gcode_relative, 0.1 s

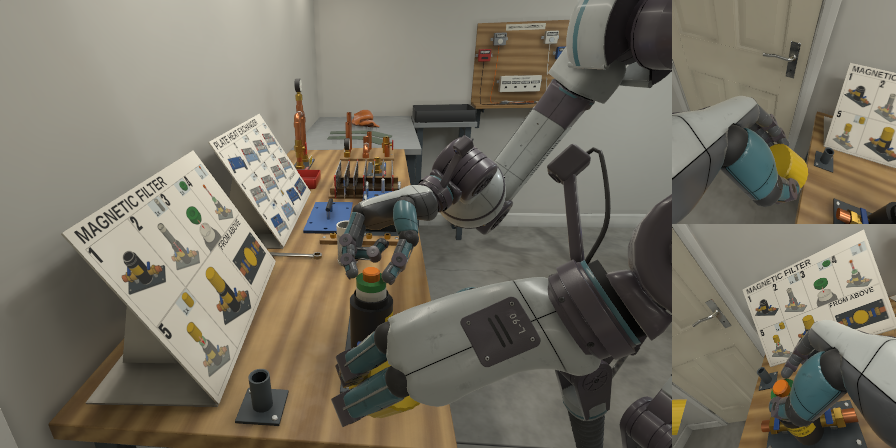R 702 26 146, 47 68 -57, 82 -57 0, 19, tips 23 30 153, 23 85 155, 9 54 93. L 771 266 179, 12 -63 -77, -98 -18 0, 50, tips 21 -23 153, 30 -92 154, 5 -94 155. Base. Camera 900 555 457, -25 -89 -39, -96 28 -3

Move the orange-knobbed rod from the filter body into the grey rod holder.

T1 G91 G1 X0.0 Y0.0 Z0.0 A0.0 B0.0 C0.0 S18.7
T1 M100 (thumb) -1.3 0.4 0.2
T2 G91 G1 X0.0 Y0.0 Z0.0 A0.0 B0.0 C0.0 S35.0
